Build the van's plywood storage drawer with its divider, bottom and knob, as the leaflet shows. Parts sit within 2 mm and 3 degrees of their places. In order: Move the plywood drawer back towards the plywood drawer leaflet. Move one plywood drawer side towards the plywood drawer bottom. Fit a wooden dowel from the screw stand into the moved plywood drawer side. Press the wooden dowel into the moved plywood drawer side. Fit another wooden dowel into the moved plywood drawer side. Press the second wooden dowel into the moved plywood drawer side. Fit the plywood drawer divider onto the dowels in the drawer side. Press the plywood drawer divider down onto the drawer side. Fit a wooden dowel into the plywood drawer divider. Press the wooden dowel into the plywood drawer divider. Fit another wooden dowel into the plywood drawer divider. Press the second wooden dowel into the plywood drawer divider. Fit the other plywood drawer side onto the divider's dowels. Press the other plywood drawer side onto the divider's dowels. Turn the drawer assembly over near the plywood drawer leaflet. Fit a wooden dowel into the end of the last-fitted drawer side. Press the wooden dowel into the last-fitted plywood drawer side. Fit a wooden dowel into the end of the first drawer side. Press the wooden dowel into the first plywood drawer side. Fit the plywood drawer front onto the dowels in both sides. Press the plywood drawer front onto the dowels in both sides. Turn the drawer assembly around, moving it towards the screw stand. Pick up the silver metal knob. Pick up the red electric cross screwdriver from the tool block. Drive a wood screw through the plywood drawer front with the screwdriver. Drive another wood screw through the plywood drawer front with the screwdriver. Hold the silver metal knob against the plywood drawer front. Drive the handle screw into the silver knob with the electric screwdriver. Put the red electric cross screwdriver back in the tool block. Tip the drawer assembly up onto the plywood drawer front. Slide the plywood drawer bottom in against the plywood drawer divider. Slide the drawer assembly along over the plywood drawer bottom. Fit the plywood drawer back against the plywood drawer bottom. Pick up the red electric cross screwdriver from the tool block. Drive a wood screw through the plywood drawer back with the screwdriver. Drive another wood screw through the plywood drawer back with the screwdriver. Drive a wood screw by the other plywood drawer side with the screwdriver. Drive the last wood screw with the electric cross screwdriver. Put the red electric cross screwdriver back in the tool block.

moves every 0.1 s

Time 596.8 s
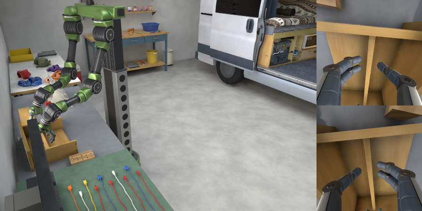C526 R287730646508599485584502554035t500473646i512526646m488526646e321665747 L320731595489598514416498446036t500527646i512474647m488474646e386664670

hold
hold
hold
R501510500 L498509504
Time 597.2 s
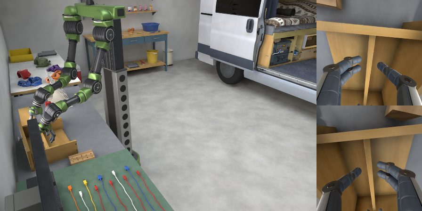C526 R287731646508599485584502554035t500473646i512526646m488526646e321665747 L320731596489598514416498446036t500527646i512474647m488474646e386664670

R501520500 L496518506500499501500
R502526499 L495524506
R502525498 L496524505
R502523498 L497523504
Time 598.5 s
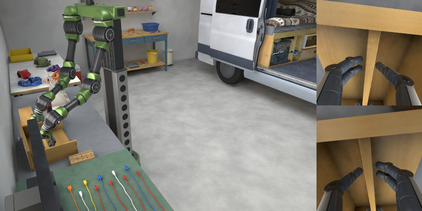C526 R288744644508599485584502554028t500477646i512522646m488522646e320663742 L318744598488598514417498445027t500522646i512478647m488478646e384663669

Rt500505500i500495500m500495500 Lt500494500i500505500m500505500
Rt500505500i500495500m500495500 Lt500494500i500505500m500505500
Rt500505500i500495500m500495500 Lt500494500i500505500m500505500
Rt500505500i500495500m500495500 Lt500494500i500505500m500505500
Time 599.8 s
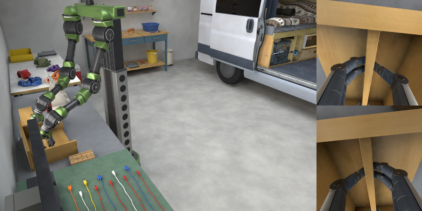C526 R288744644508599485584502554008t500488644i512513646m488513646e320663742 L318745598489598514416498445008t500511644i512487646m488487646e384663669

R531498516499503500500 L526498512500504500500
R538498520500503500500 L532498516
R539498522 L535498519499502500500
R538498521 L537498520
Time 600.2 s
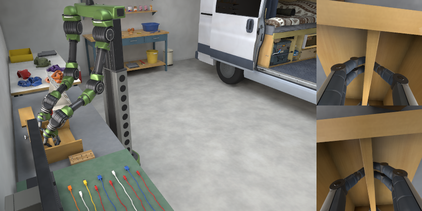C526 R299744650508598484586502551008t500488644i512513646m488513646e325667750 L327745603489598514414498448008t500511644i512487646m488487646e391667676

R535498521 L537498521
R534499520500499500500 L537498521500499500500
R533499521500498500500 L537498523500498500500
R532499522499497500500 L537498525500497500500
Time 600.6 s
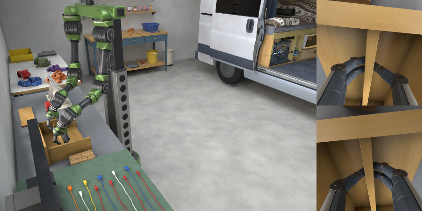C526 R312744656508599485585501552008t500488644i512513646m488513646e329670759 L340745610489598514415498448008t500511644i512487646m488487646e399671687

R529499523499497500500 L535498526500496501500
R525499522500496500500 L531498526500496500500
R518498518500497500500 L523498521500497500500
R510498511
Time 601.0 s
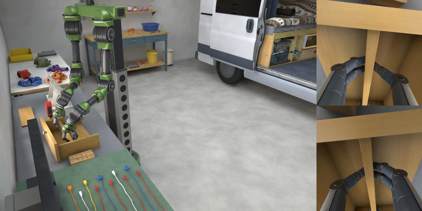C526 R321744664508598485583502556008t500488644i512513646m488513646e331672767 L351745618489598514417498444008t500511644i512487646m488487646e406673699

hold
L501498501
hold
hold
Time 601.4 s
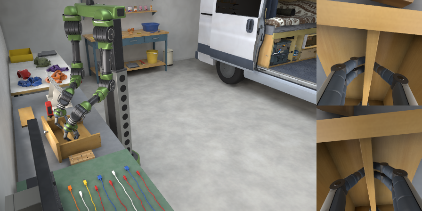C526 R322744664509598485583501556008t500488644i512513646m488513646e331672768 L352745619489598514417498444008t500511644i512487646m488487646e406673700

hold
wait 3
R504498506500498500500t500537473i500466480m500466480 L507498508499498500500
R508498512500496500500 L514498516499496500500t500461471i500534480m500533480
R511498517499495501500 L520499523500495501500
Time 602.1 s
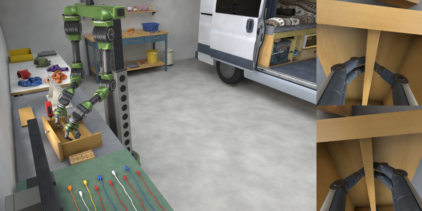C526 R323744666509598485582501558008t500488644i512513646m488513646e331672769 L354745621489598513418498442008t500512644i512487646m488487646e407674703

R512498519499494501500 L522499526500494501500
R511498518499494501500 L522499527500493500500
R510498517500493500500 L522499527500493500500
R510498515500492500500 L522499526500492500500
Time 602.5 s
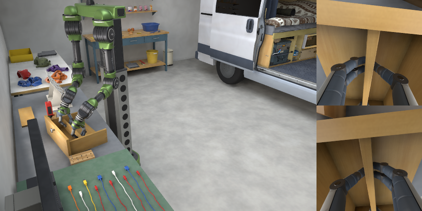C526 R327744672510598486576502564008t500488644i512513646m488513646e331673776 L362745630487598512424498435008t500512644i512487646m488487646e411673713

R510498514500491500500 L522499525500492500500
R510498513499491500500 L522499525500491500500
R509498512499492500500 L521499524500492500500
R507498508 L515499517
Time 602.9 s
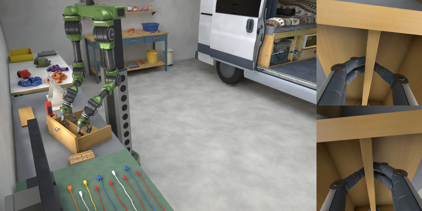C526 R330744676512598487569502572008t500488644i512513646m488513646e331674781 L370745638486598511431498428008t500512644i512487646m488487646e414672724

L508499509500497500500
R501498501500499500500
hold
hold
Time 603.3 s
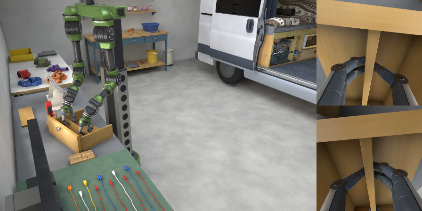C526 R331744677512598487568501573008t500488644i512513646m488513646e331674782 L371745639486598511432498427008t500512644i512487646m488486646e415671727

hold
Rt500530482i500473486m500473486 Lt500469481i500526486m500526486
Rt500511495i500490496m500490496 Lt500489495i500510496m500510496
Rt500499500i500501500m500501500 Lt500501500i500499500m500499500
Rt500498500i500502500m500502500 Lt500502500i500498500m500498500
Rt500497500i500503500m500503500 Lt500502500i500497500m500497500
R500499501t500496500i500503500m500503500 Lt500503500i500496500m500496500
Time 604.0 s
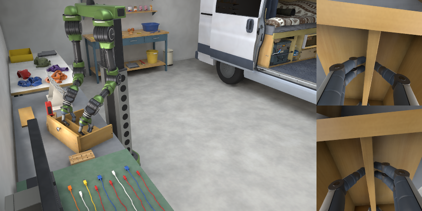C526 R331744677512598487568502573015t500485644i512517646m488517646e331674782 L371744639486598511432498427014t500515645i512484646m488484646e415671727

Rt500487501i500512500m500512500 Lt500512500i500490500m500489500
Rt500479501i500519500m500519500 Lt500512500m500491500
Rt500474501i500525500m500525500 Lt500508500
Rt500472500i500527500m500527500
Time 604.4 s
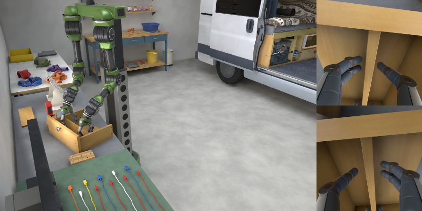C526 R331744677512598487568502573059t500461646i512538647m488538647e331674782 L371744639486598511432498427034t500526645i512475646m488475646e415671727

Rt500472500i500528500m500528500
Rt500472500i500528500m500528500
Rt500480499
Rt500489499
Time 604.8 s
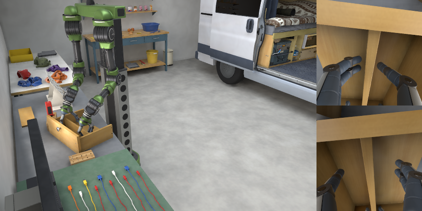C526 R331744677512598487568502573118t500432646i512567647m488567647e331674782 L371744639486598511432498427035t500527645i512474646m488474646e415671727

Ri500503499m500503499
hold
R500498501 L501497501
R499489502 L502489500
R498478504 L503478499
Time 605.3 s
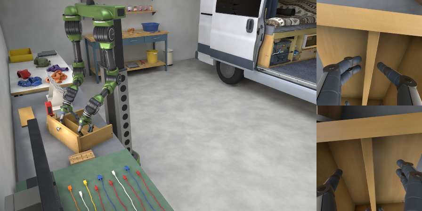C526 R331742677512598487569502573125t500428645i512570646m488570646e331674782 L371742639486598511432498427035t500527645i512474646m488474646e415671727

R497468505 L504468498
R497462506 L505462498
R497457505 L505457499
R498455504 L504455499
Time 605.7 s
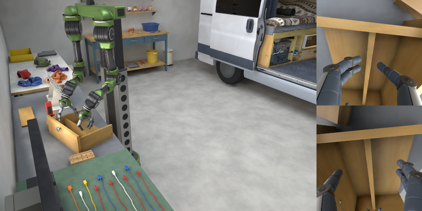C526 R329729679512598487569502573125t500428645i512570646m488570646e331674785 L373729638486598511432498427035t500527645i512474646m488474646e415671728

R499460502 L502459500
R500468501 L500468500
R501480500 L500480501
L500490500
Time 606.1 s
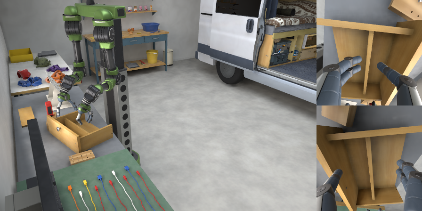C526 R329718679512598487568502573125t500428645i512570646m488570646e331674785 L373719638486598511432498427035t500527645i512474646m488474646e414671728

R501496501
hold
R500499501
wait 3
R500500501
R500501501
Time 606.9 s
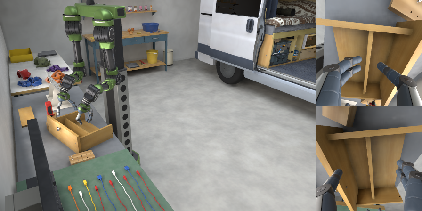C526 R329718679512598487568502573125t500428645i512570646m488570646e331674784 L373718638486598511432498427035t500527645i512474646m488474646e414671728

hold
hold
hold
B500501500
B502508500
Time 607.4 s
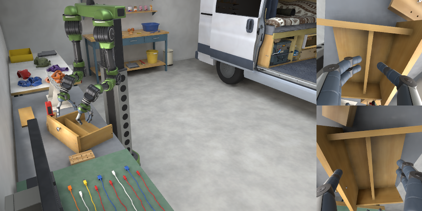C526 R329718679512598487568502573125t500428645i512570646m488570646e331674784 L373718638486598511432498427035t500527645i512474646m488474646e414671728

B506521500
B510535500
B513545501
R504501494 B514550501
